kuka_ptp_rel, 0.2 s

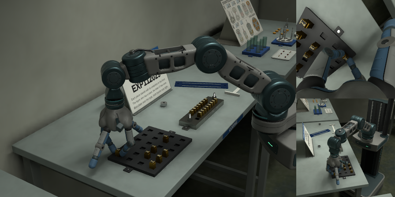R joints -36 33 49 56 0 75 43, 702 122 933, 0 0 -100, 77 -64 0, 15, tips 0 -17 157, 124 0 138, 0 17 157, -124 0 138. Torso joints 579. Base. Camera 706 1186 1604, -9 -90 -42, -99 11 -3

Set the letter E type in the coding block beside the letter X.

PTP_REL {A1 0.05, A2 -0.05, A3 0.00, A4 -0.08, A5 -0.02, A6 0.08, A7 0.02}
GRIP(8.9)
SET_thumb({thumb_x 0.0, thumb_y 2.0, thumb_z 0.1})
SET_middle({middle_x 0.0, middle_y -0.1, middle_z 0.1})
